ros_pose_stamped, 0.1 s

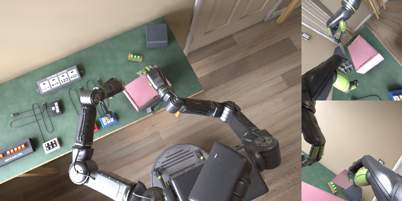R 578 32 197, 70 10 -70, 70 9 71, 0, tips 15 43 123, 24 54 125, 6 54 124, -10 42 56, -22 42 51. L 562 200 145, 18 2 -98, -22 98 -2, 33, tips 15 -23 124, 21 -71 125, 4 -71 125, -13 -72 121, -27 -74 110. Base. Camera 146 178 1349, 25 -9 -96, -40 -91 -2
right_pose: {position: {x: 0.5784, y: 0.0320, z: 0.1967}, orientation: {x: 0.608, y: 0.695, z: 0.290, w: 0.253}}
right_gripper: {position: 0.0000}
right_thumb: {thumb_x: 0.0149, thumb_y: 0.0429, thumb_z: 0.1233}
right_index: {index_x: 0.0236, index_y: 0.0537, index_z: 0.1251}
right_middle: {middle_x: 0.0058, middle_y: 0.0543, middle_z: 0.1245}
right_ring: {ring_x: -0.0104, ring_y: 0.0424, ring_z: 0.0558}
right_little: {little_x: -0.0221, little_y: 0.0421, little_z: 0.0508}
left_pose: {position: {x: 0.5616, y: 0.1999, z: 0.1451}, orientation: {x: -0.112, y: 0.990, z: -0.002, w: 0.088}}
left_gripper: {position: 0.0334}
left_thumb: {thumb_x: 0.0153, thumb_y: -0.0226, thumb_z: 0.1241}
left_index: {index_x: 0.0212, index_y: -0.0707, index_z: 0.1251}
left_middle: {middle_x: 0.0039, middle_y: -0.0714, middle_z: 0.1252}
left_ring: {ring_x: -0.0127, ring_y: -0.0720, ring_z: 0.1214}
left_little: {little_x: -0.0272, little_y: -0.0742, little_z: 0.1095}
base: {forward: 0.0000, left: 0.0000, turn_left: 0.000}

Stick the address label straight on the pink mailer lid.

right_pose: {position: {x: 0.5619, y: 0.0494, z: 0.1956}, orientation: {x: 0.583, y: 0.716, z: 0.298, w: 0.243}}
right_thumb: {thumb_x: 0.0163, thumb_y: 0.0510, thumb_z: 0.1201}
right_index: {index_x: 0.0226, index_y: 0.0480, index_z: 0.1233}
right_middle: {middle_x: 0.0063, middle_y: 0.0498, middle_z: 0.1221}
right_ring: {ring_x: -0.0108, ring_y: 0.0428, ring_z: 0.0555}
right_little: {little_x: -0.0215, little_y: 0.0412, little_z: 0.0516}
left_pose: {position: {x: 0.5619, y: 0.2000, z: 0.1453}, orientation: {x: -0.112, y: 0.990, z: -0.002, w: 0.088}}
left_gripper: {position: 0.0337}
left_thumb: {thumb_x: 0.0154, thumb_y: -0.0223, thumb_z: 0.1242}
left_index: {index_x: 0.0212, index_y: -0.0709, index_z: 0.1251}
left_middle: {middle_x: 0.0039, middle_y: -0.0717, middle_z: 0.1259}
left_ring: {ring_x: -0.0127, ring_y: -0.0719, ring_z: 0.1214}
left_little: {little_x: -0.0272, little_y: -0.0747, little_z: 0.1096}
